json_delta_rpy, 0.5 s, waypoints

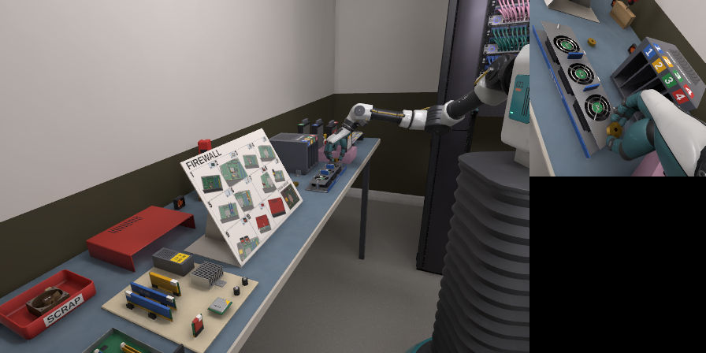R 483 -538 54, 0 0 -100, 96 27 0, 23, tips 15 28 124, 24 66 125, 6 66 125, -10 40 66, -21 39 59. Base. Camera 563 854 479, 17 -92 -34, -99 -16 -6

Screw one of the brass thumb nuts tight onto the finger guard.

{"arm": {"position": {"x": -0.7, "y": 0.7, "z": 0.4}, "rotation": {"roll": 0.1, "pitch": 0.3, "yaw": -31.0}, "grip": 0.04, "thumb": {"thumb_x": 1.6, "thumb_y": 14.3, "thumb_z": -4.4}, "index": {"index_x": -1.5, "index_y": -7.4, "index_z": -2.3}, "middle": {"middle_x": 0.1, "middle_y": -8.0, "middle_z": -3.3}, "ring": {"ring_x": 0.1, "ring_y": -0.1, "ring_z": -5.6}, "little": {"little_x": 0.8, "little_y": 1.1, "little_z": -4.3}}, "base": {"forward": -0.4, "left": 0.0, "turn_left": 0.0}}
